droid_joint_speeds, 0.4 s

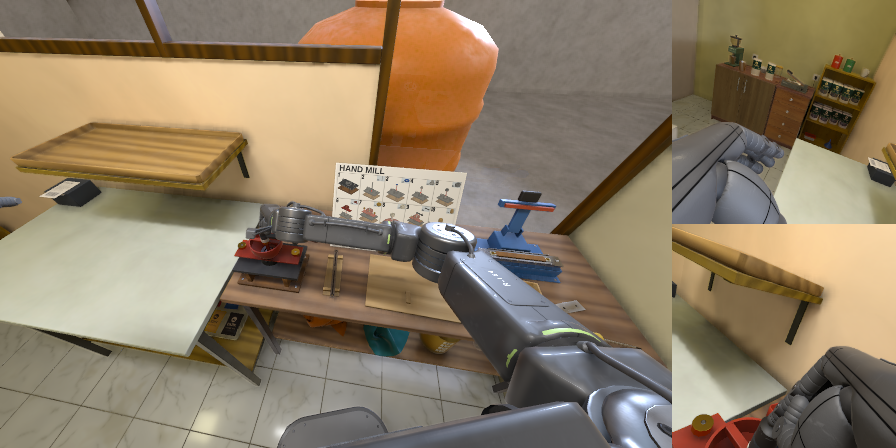R joints 66 12 -81 87 21 -53 84, 583 127 214, 20 43 -88, 95 14 28, 0, tips 18 37 68, 15 40 104, 5 36 62, -8 34 56, -19 32 50. L joints 13 142 -4 142 -111 78 6, 395 420 482, 79 25 -56, 30 -95 0, 81, tips 13 10 103, 18 -89 104, 3 -89 105, -11 -90 102, -24 -88 86. Torso joints 777. Base. Head -9 46. Camera 128 -12 669, 69 -10 -72, -15 -99 0

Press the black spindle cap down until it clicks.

[0.04, 0.02, 0.05, 0.07, 0.03, -0.04, -0.02, 1.00, 0.000, 0.000, 0.000, 0.000, 0.000, 0.000, 0.000, 0.000, 0.000, 0.000, 0.000, 0.000, 0.000, 0.000, 0.000, 0.00, 0.00, 0.00, 0.00, 0.00, 0.00, 0.00, 0.00, 0.000, 0.000, 0.000, 0.000, 0.000, 0.000, 0.000, 0.000, 0.000, 0.000, 0.000, 0.000, 0.000, 0.000, 0.000, -0.001, 0.000, 0.000, 0.000, 0.00, 0.00]
